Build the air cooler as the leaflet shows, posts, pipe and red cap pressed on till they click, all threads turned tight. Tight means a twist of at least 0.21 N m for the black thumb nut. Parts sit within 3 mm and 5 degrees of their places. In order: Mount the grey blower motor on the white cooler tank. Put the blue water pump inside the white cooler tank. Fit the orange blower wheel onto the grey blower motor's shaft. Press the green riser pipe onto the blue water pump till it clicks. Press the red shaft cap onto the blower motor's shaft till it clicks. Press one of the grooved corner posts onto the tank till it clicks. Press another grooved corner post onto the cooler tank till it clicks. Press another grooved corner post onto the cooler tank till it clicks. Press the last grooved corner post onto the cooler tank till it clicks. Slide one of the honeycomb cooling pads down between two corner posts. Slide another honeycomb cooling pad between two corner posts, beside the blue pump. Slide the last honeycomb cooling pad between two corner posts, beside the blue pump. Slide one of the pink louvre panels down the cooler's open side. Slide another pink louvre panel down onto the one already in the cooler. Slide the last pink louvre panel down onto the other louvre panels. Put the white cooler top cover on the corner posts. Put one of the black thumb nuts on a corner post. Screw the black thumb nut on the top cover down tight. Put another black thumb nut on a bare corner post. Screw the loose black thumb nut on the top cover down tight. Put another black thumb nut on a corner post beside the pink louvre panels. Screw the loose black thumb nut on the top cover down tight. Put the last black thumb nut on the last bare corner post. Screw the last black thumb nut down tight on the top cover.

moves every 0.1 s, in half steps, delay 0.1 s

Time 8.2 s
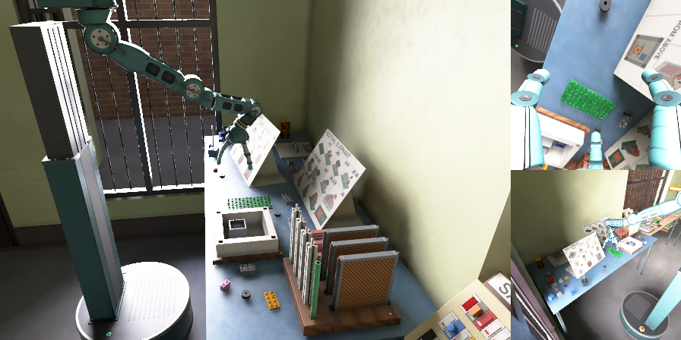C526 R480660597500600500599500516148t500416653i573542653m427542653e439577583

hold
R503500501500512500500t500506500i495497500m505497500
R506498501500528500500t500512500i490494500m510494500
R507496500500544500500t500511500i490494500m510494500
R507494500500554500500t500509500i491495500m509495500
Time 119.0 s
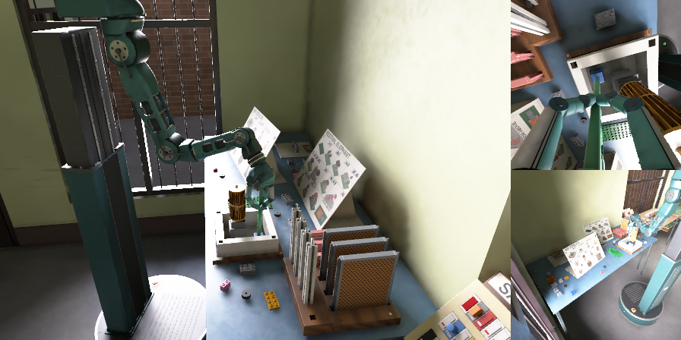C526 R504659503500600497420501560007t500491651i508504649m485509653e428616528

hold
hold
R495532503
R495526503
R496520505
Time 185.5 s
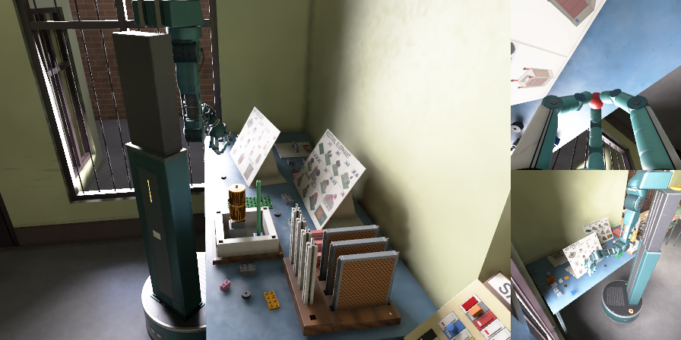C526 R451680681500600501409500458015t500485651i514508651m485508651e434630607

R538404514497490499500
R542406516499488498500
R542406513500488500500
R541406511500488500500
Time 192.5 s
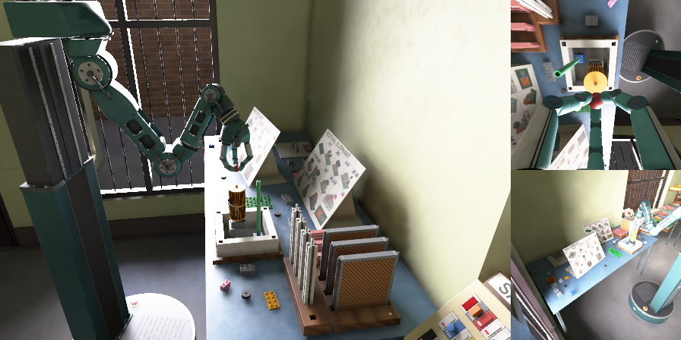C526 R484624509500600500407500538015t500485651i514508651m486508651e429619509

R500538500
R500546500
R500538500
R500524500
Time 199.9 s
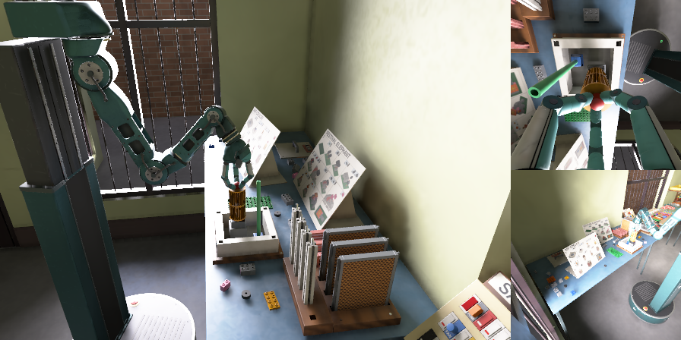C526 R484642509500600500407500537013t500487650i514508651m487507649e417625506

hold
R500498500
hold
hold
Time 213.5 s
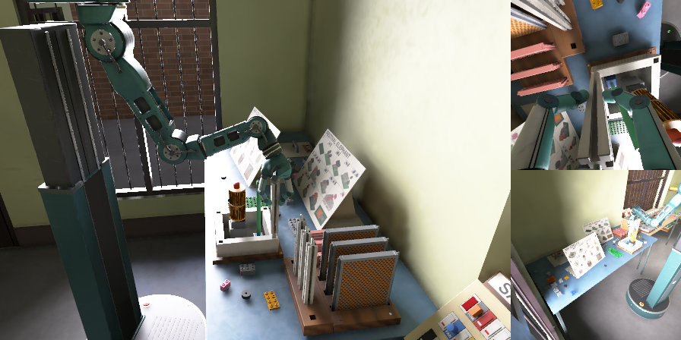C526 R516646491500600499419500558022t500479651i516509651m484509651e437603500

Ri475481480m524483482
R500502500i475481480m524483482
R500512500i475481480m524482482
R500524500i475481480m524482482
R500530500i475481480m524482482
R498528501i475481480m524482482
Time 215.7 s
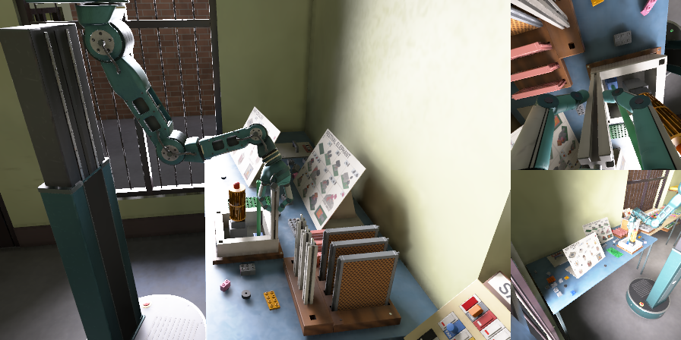C526 R516652491500600500419500558022t500479651i517510651m485509651e436604500

hold
hold
R501496502t500512495i485491492m514492492
R501498502t500500499i499500500m501500500
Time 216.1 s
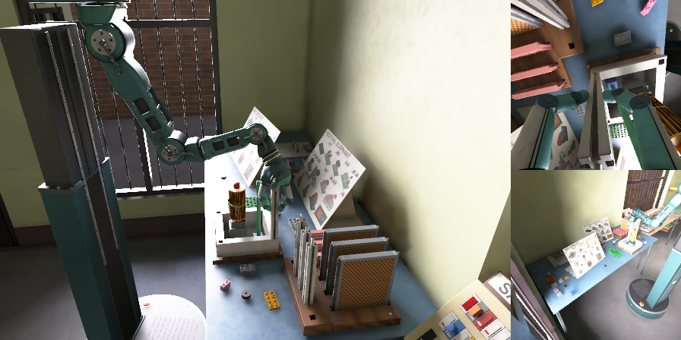C526 R516651491500600500419500558022t500479651i517510651m484509651e436604500

Rt500499500i501500500m499500500
Rt500499500i501501500m499501500
Rt500499500i501501499m499501499
R500500500t500498499i501501499m498501499
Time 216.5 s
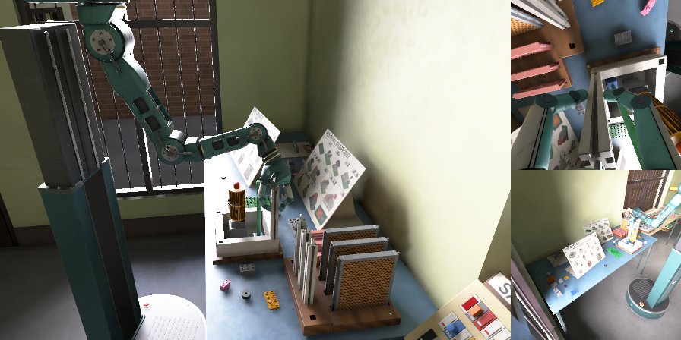C526 R516651491500600500419500558027t500477652i519511652m483510651e436604500

R499490498t500493500i506504499m493504500
R499478498t500494501i507504500m493504501
R497464499i505503501m494504502
R498450501
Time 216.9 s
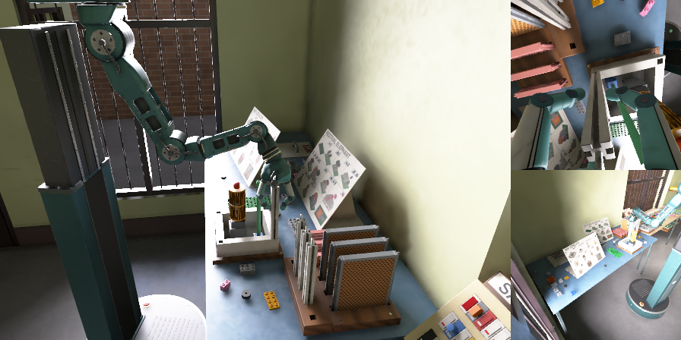C526 R516648491500600499419500558040t500471652i525514652m477513651e437603500

R500428500
R500412500m499501500
R500404500
R500410500
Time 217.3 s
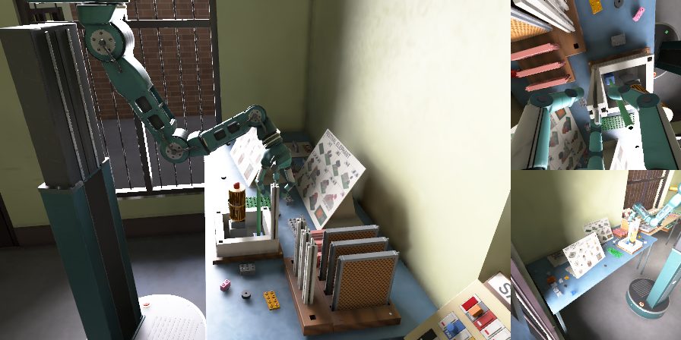C526 R516632491500600499419501558043t500470652i526515652m474515653e442601500

R500442500
hold
R500500500
hold
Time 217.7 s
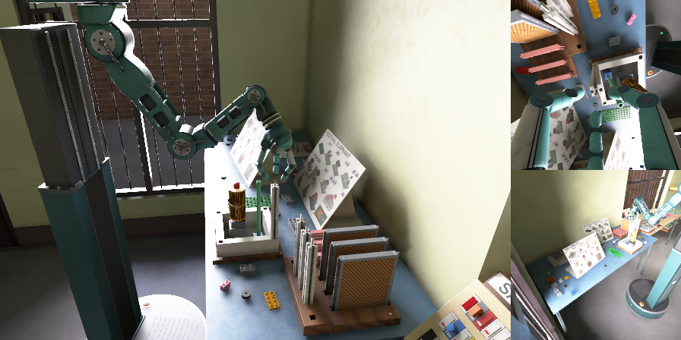C526 R515623491500600499419500558044t500470652i526515652m474515652e445599500

hold
hold
R516502477
R533504452
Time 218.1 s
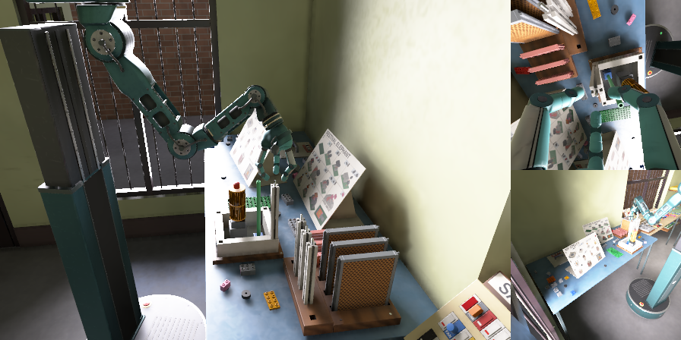C526 R517623490500600499419500558044t500470652i526515652m474515652e446599500

R545504427500502500500
R548506416
R545504408502502499500
R541504409
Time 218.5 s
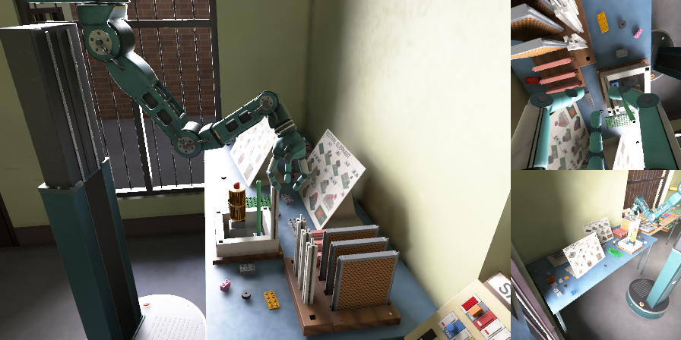C526 R526624474499600500419499559044t500470652i526515652m474515652e453594492

R534504410501502497500
R528506419
R518516440499502498500
R509526466
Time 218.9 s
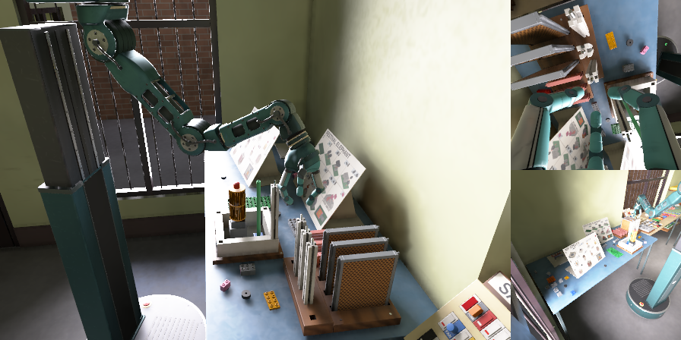C526 R532626457500600501420499560044t500470652i526515652m474515652e458589484

R503522486
hold
hold
hold
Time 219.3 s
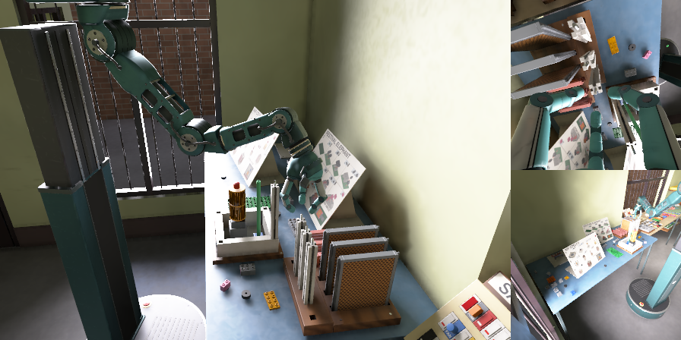C526 R532628455500600500420500560044t500470652i526515652m474515652e457589483

hold
hold
hold
R500530500
R500562500
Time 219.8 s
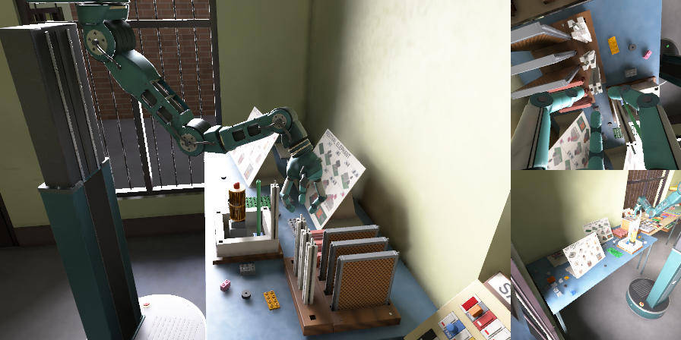C526 R533630455500600500420500560044t500470652i526515652m474515652e457589484

R498586501
R503590501
R501586502
R500572500499498498500
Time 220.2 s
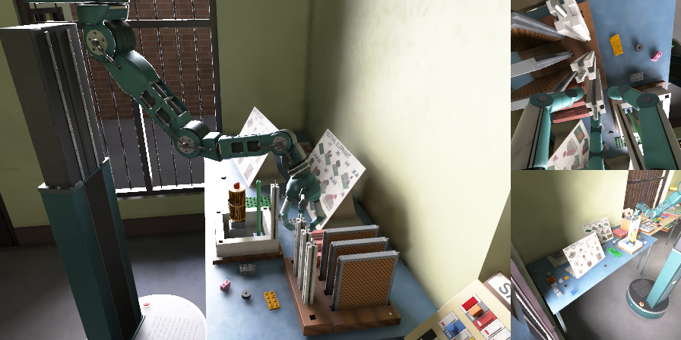C526 R533648456500600500420499560044t500470652i526515652m474515652e455591484

R500554500
R500542500
R500530500
R500524500
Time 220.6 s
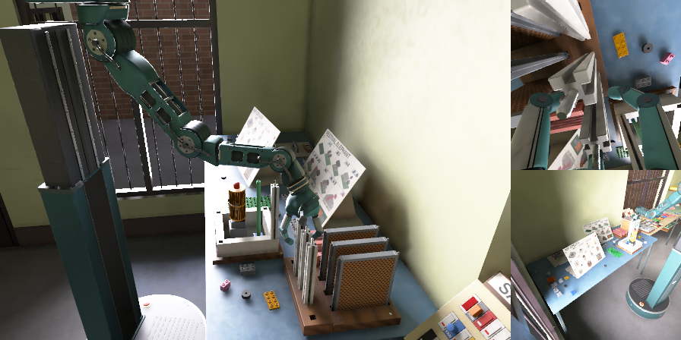C526 R532658456500600500420500559044t500470652i526515652m474515652e455591484

R500514500
hold
hold
Rt500503500i498499500m502499500
Rt500508500i493496500m507496500
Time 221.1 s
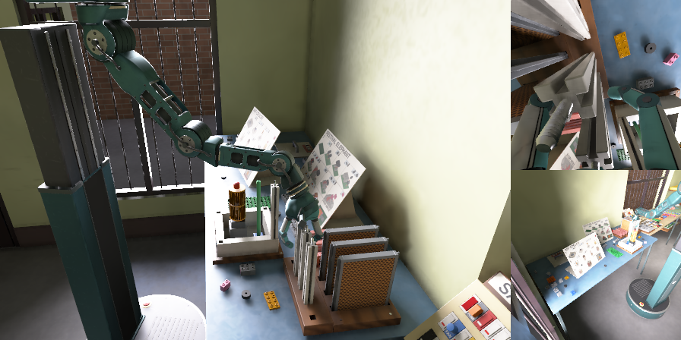C526 R533659456501600500420501559043t500471652i526515652m474515652e456590484

Rt500512500i490494500m510494500
Rt500512500i490494500m510494500
Rt500502499i498499499m502499499
Rt500509494i489494493m510494493
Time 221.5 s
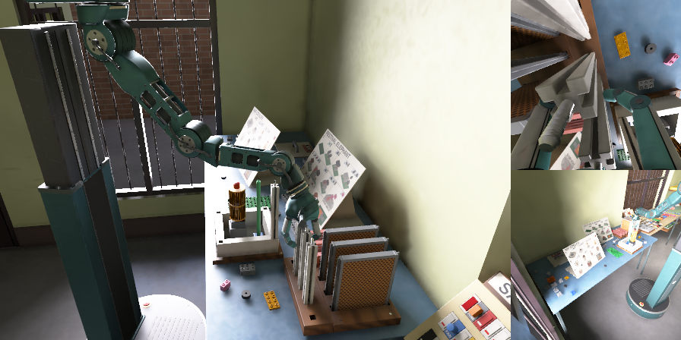C526 R533659455501600500420501559026t500479654i519511653m482510653e456590484

R498502501501500502500t500519489i477487484m522487485
Rt500525486i471483479m528484480
Ri473484480m526485481
R500500500i473484481m525486482
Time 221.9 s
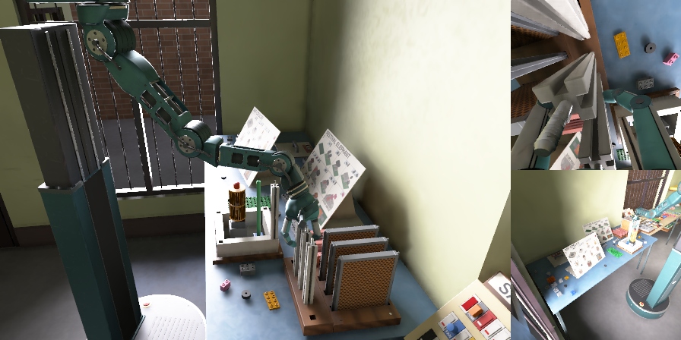C526 R533660456500600500420500559022t500479652i517510651m485509650e456590484

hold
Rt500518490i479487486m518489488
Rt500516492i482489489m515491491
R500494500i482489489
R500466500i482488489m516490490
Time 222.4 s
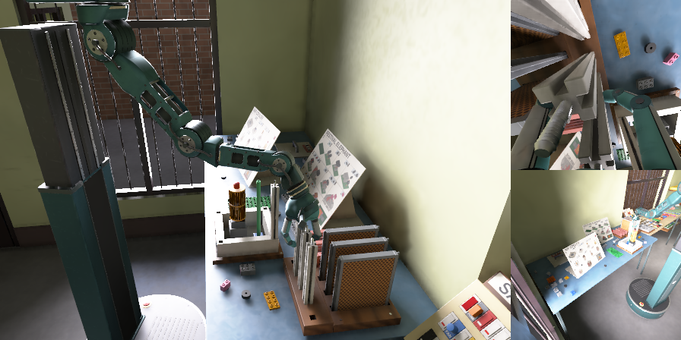C526 R532659456500600500420500559023t500479652i517510651m484509651e456590484

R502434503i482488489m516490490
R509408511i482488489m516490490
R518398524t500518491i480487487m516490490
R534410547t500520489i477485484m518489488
